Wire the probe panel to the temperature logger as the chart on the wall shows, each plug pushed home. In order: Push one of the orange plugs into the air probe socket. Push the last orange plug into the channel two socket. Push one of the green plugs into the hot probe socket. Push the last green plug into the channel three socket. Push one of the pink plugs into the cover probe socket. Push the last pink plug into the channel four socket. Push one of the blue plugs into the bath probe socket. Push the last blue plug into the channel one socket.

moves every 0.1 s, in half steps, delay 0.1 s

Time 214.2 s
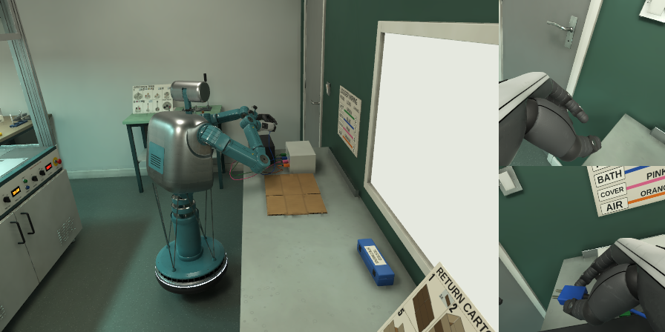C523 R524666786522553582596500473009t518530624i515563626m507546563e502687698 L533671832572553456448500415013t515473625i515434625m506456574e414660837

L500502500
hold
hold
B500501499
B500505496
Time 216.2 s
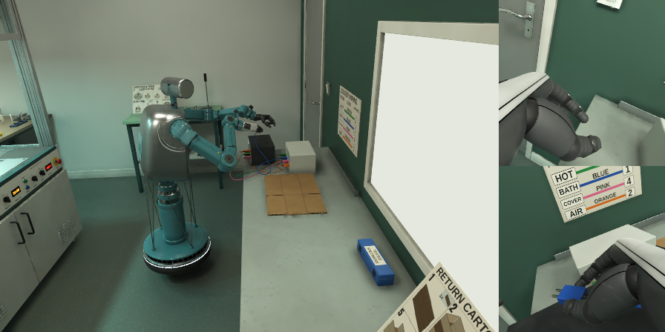C523 R502666784550553568580500441010t517530625i515564626m507546562e448687711 L527671824552553433421500439013t515473625i515434625m506456574e418660874

B499569443
Rt500517494i503483494 B499571442
B499572442
B498572441
B498572441
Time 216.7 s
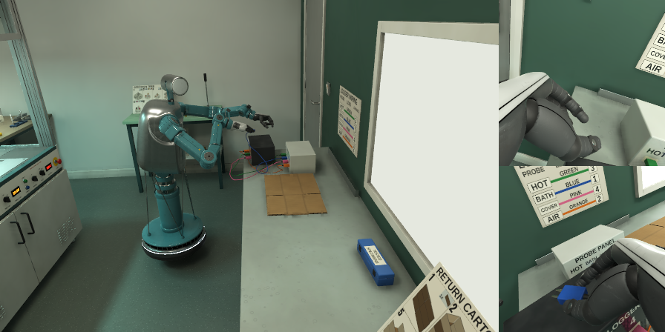C523 R489666787564553556565500424010t516530624i515564626m507546562e420687729 L523671821536553423409500458013t515473625i515434625m506456574e428660894

B499572441
B499571442
B498570443
R500500500 B498569444
B498567445
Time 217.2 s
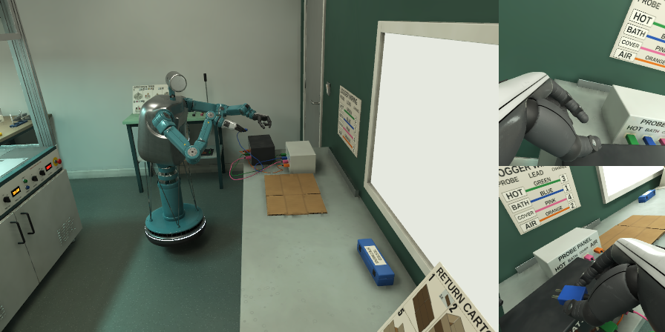C523 R477666793575553540546500411010t516530624i515564626m507546562e397687752 L518671819517553417402500479013t515473625i515434625m506456574e441660911

Rt501521493i503480493 B499564447
Rt501524492i504476491 B499561450
Rt501517495i503483495 B498558452
B498555455
Rt502521493i504480493 B498552458
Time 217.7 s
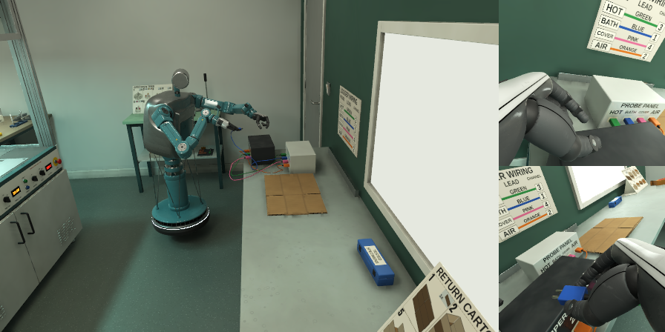C523 R468666800582553524528500404010t515530624i515564626m507546562e381687775 L513671817501553415400500499013t515473625i515434625m506456574e456660922

Rt502524492i504476491 B498547461
Rt502517495i502483494 B498543465
B498538469
B498534472
B499529476
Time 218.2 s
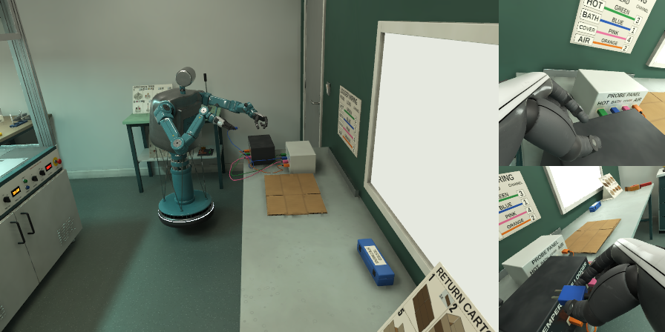C523 R463666807584553513515500401010t515530624i516564626m507546563e373687792 L509671817489553416401500513013t515473625i515434625m506456574e466660929

B499524481
B499518485
B499513489
B499507494
hold
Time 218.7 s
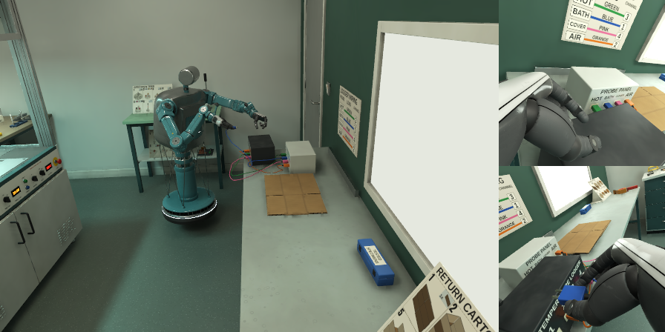C523 R461666809585553507508500400010t515530624i515564626m507546563e371687800 L508671817484553417402500519013t515473625i515434625m506456574e471660931

hold
hold
hold
hold
hold
hold
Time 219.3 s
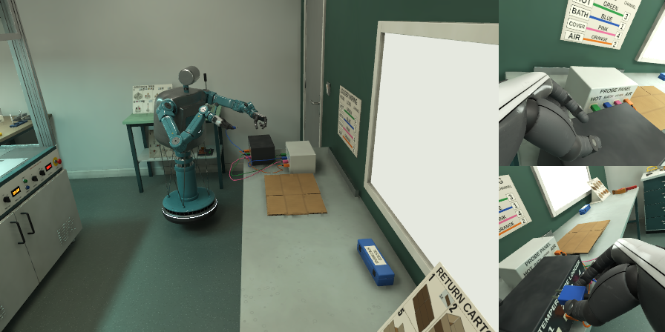C523 R461666809585553507508500400010t515530624i515564626m507546563e371687799 L508671817484553417402500519013t515473625i515434625m506456574e471660931

hold
Rt503517495
hold
R500502500
R503518501 L498508501
R504540500501502502500 L496520500
R505566502 L496528500500502500500
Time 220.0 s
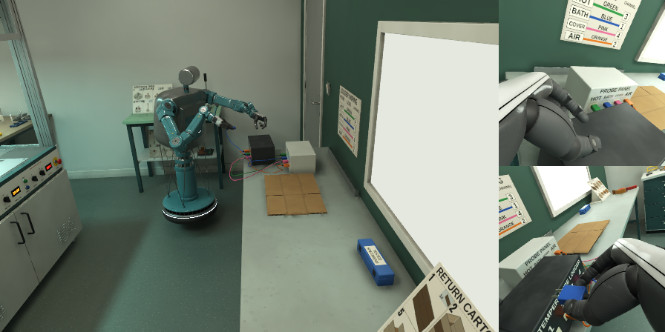C523 R461669810585553507508500400010t516530624i515564626m507546563e369689800 L507672817484553417402500519013t515473625i515434625m506456574e471662931

R508584502499502503500e469530514 L496532500
R511596503499504503500e467530515 L496530502500502500500
R515600503e472532520 L496524500
R525594505501502502500e488528524 L496514502
R536582504501502502500e505522527 L498506501
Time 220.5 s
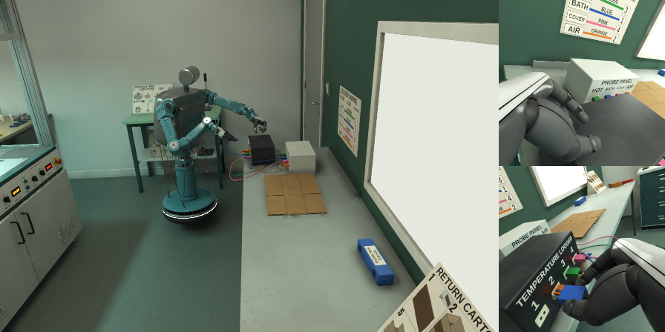C523 R465695810583555505505501400010t516530624i515564626m507546563e363697805 L506680818483553417402500520013t515473625i515434625m506456574e470665932

R543556504t503519494i503481494e519512524
R539534504t503522492i503478492
R524516503t503525491i504475490
Ri504475491
Rt502517495i503483495m500500499
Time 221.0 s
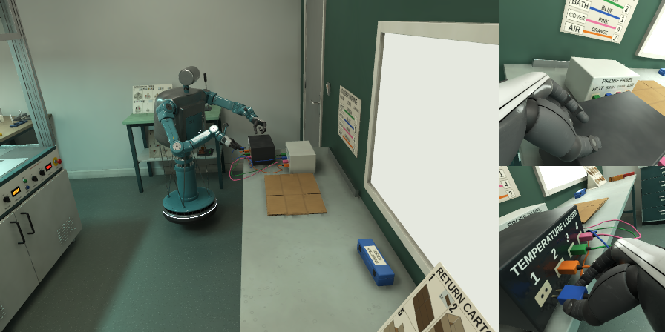C523 R473704811583555505505501400009t516530624i515564626m507546563e367699810 L506680818483553417402500520013t515473625i515434625m506456574e470665932

hold
hold
R509500500495498498500t501517495m500500501 L500508500
R516500500490494498500 L500518500
R517500502490494498500 L500524500
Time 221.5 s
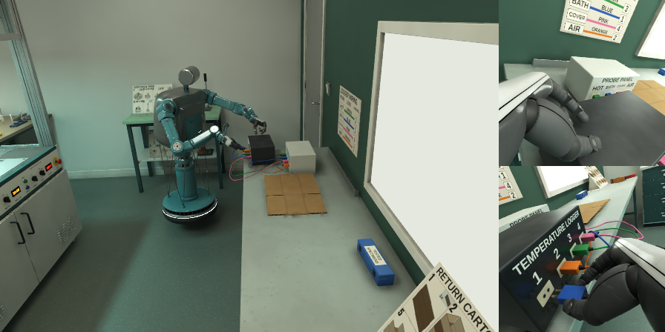C523 R475704811584555504507497400010t517530624i515564626m507546562e367699810 L506681818483553417402500520013t515473625i515434625m506456574e470666932

R512498501 L500522500
R509498500500500500500 L500520500
R509500500 L500524500
R509502500 L500524500t498500500
R509502500 Lt497500500i499499501
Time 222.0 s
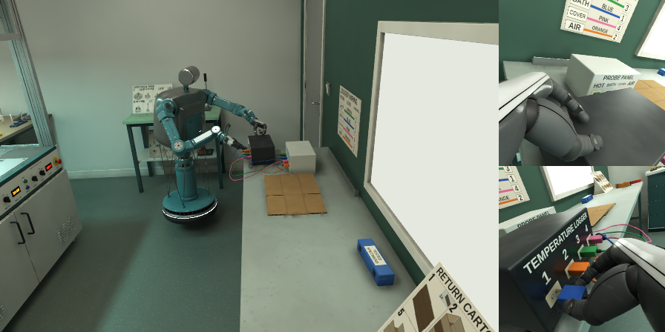C523 R477703811584555504508496400010t517530624i515564626m507546563e369698810 L506684818483552416402501521012t518473625i516434625m506456574e469668932

Lt496500500i498499501
Lt495500500
hold
Lt494500499i497499500
hold
R507502501 Lt494500499i497498500
R512504501 Lt494500500
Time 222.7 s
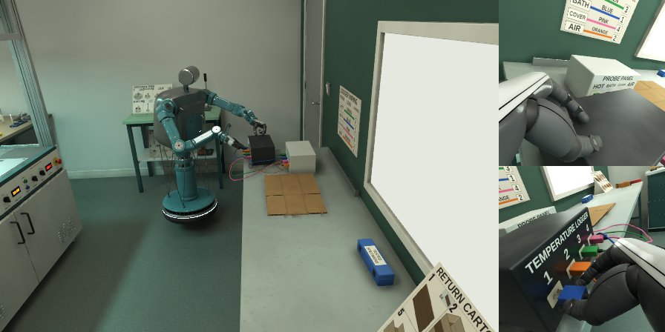C523 R478703811584555504508496400010t516530624i515564626m507546563e370698811 L506683818483552416402502520012t516473624i515434625m506456574e469668932

R514504501t501520494i503479493 Lt494500500
R517502502t502523492i504476491
R519502501t503526490i505472489
R522502502t504529488i506469487
R522502502t504532486i506467484 Lt493501500
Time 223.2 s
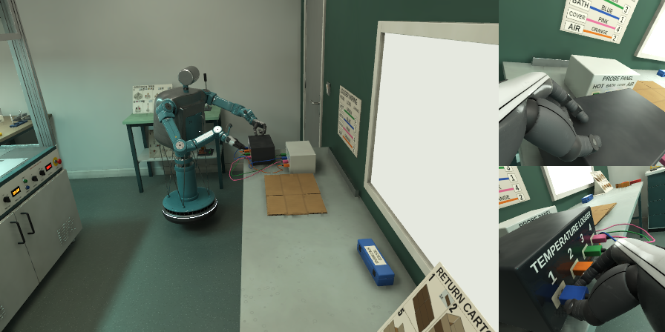C523 R480704812584555504507496400009t515531624i515564626m507546563e372698812 L506683818483552416402502521012t516472624i515433625m506456574e469668932

R522502502t505533485i507465483
R514504501 Lt493502500
hold
R505504502
R498504501
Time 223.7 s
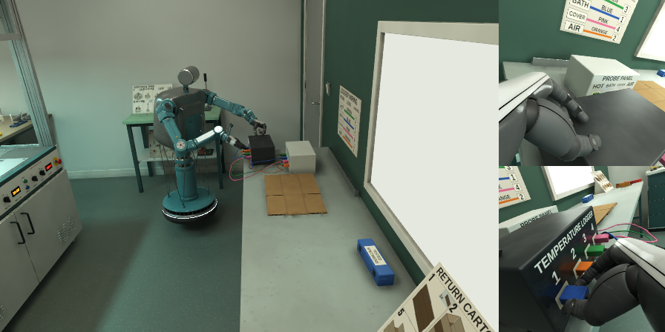C523 R481703812584555504507496400009t515531624i515564626m507546563e373698812 L506683818483552416402501521012t516472624i515433625m506456574e469668932

R496504500 Li499500501
R496502500e494496494
R498502501e499496494 Lt492502500
R500502500
R504502500 Li499498500
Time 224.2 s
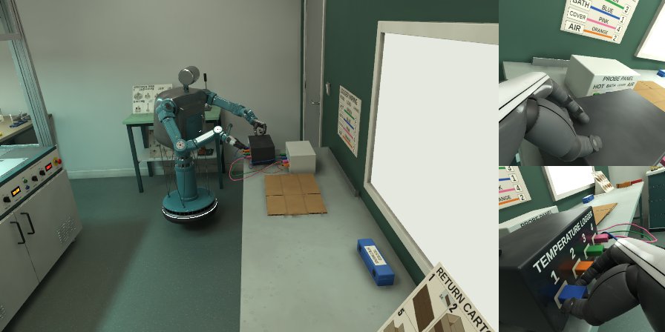C523 R480704812584554504508495400009t517531624i515564626m507546563e372698811 L506683818483551416402501520012t516473625i515435626m506456574e469668932

R507502501 Li499497500
Rt503531487i507467485
Rt503532486 Lt491502499
Rt503533485i507465483 Li498498499
hold
Rt502527489i505471488 Lt491505500i499496500
R503502501t501511497i502489497 L502514499t491510500i499492500
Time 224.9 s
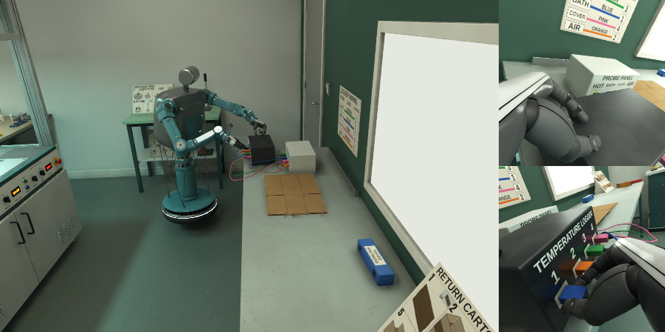C523 R481704812584555504507495400009t516531624i515564626m507546563e372698811 L506683818483552416402501521012t516472624i515433625m506456574e469668932

R500500500t500499500i499500500 L500500500t491511500i499491500
Ri499501500 L494480506503498501500t490513499i498490500
R498498501t500498500i499501500 L485462510502498499500i500497500e509484513
R488484499t500498500i500502500 L469452519502496499500t500504500i501502500e511484521
R476466497t500495500i500504499m500500501 L453458527t506497501i501504500e511494528
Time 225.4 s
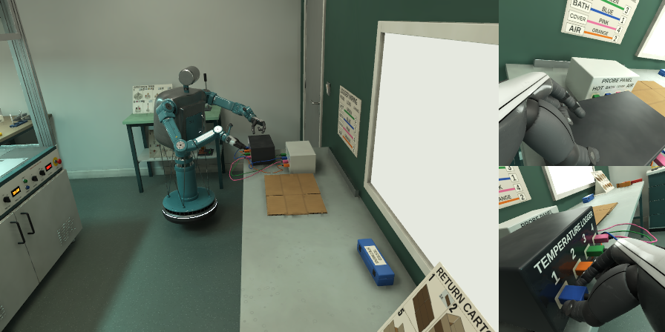C523 R480702812584555504508496400013t516528624i515567626m507546563e372697811 L502677820484553417402500519029t507484623i514424625m506456574e471666935

R461444491500498500500t500492500i501507499m500498504 L442464531500496500500t508495501e509504529
R449430482500496500500t499494500i500505499m500498508 L438472533500496500500t506495501
R442422468501492502500i500502500 L437476536502496499500
R439422458501490502500m499500506e453460441 L436476537503496501500
R438422452501490502500m499500504e446452438 L436476534503494501500
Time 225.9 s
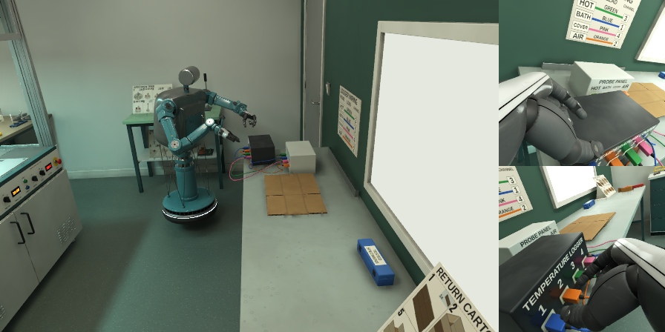C523 R466684806583555509513496401022t515521624i515573625m507544571e363691800 L486668829488554417401500514022t515479625i515427625m506456574e472667942

R439424449501488502500e442448442 L438478533
R440428451501488502500m500500502e440448451 L446480531500496500500
R443432453501490502500e441448457 L453482527501496502500
R455444463501492502500 L463486520
R470460473500494500500 L474490514502498499500
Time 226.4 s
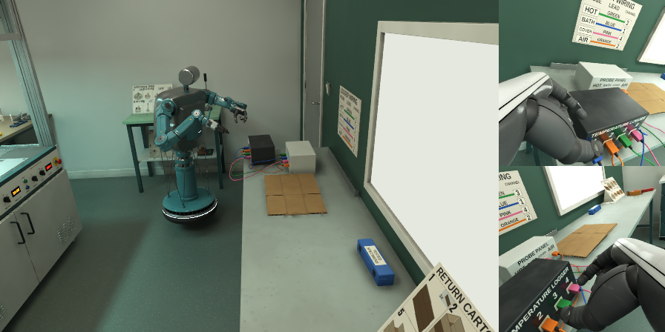C523 R450664793581556517523497403022t515521624i515573625m506543574e348678787 L472663837491554417401500510022t515479625i515427625m506456574e473667943

R484478486500496500500 L486496508
hold
hold
hold
L500500500
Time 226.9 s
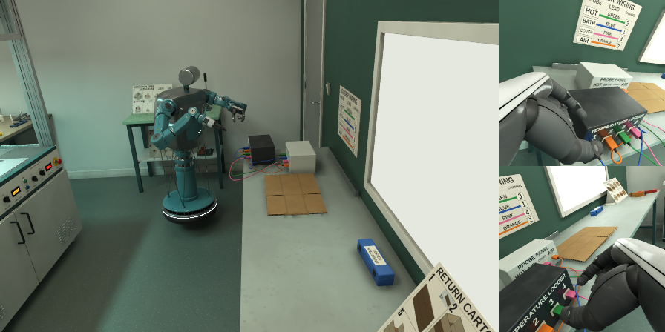C523 R449662792581556518524497403022t515521624i515573625m506543574e346676786 L471662838492555417400500510022t515479625i515427625m506456574e472667943

hold
hold
hold
hold
hold
